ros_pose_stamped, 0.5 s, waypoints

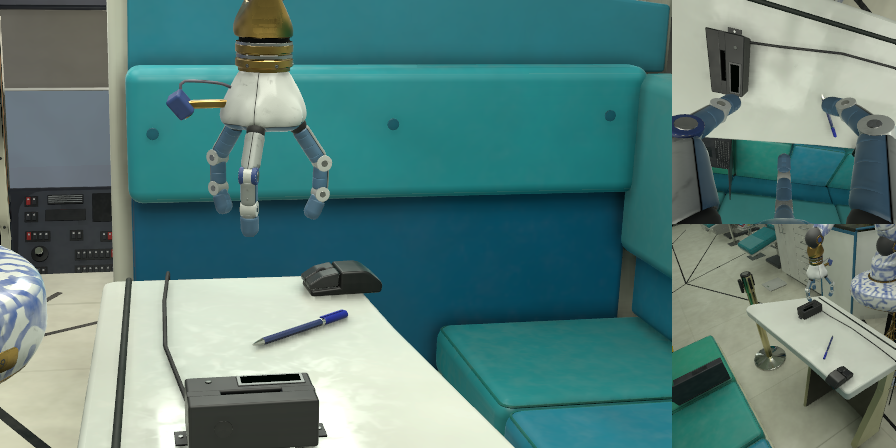R 371 285 199, 0 -1 -100, -44 90 -1, 99, tips 0 -62 147, 48 28 147, -48 28 147. Camera 1088 -630 486, -54 80 -25, 82 57 2
pose: {position: {x: 0.3707, y: 0.2847, z: 0.1990}, orientation: {x: 0.227, y: -0.974, z: 0.005, w: 0.002}}
gripper: {position: 0.0990}
thumb: {thumb_x: 0.0000, thumb_y: -0.0617, thumb_z: 0.1467}
index: {index_x: 0.0480, index_y: 0.0278, index_z: 0.1468}
middle: {middle_x: -0.0480, middle_y: 0.0278, middle_z: 0.1468}

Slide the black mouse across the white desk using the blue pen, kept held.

pose: {position: {x: 0.3372, y: 0.3385, z: 0.1532}, orientation: {x: 0.399, y: -0.917, z: 0.000, w: 0.000}}
gripper: {position: 0.0616}
thumb: {thumb_x: 0.0000, thumb_y: -0.0453, thumb_z: 0.1467}
index: {index_x: 0.0283, index_y: 0.0167, index_z: 0.1468}
middle: {middle_x: -0.0284, middle_y: 0.0167, middle_z: 0.1468}
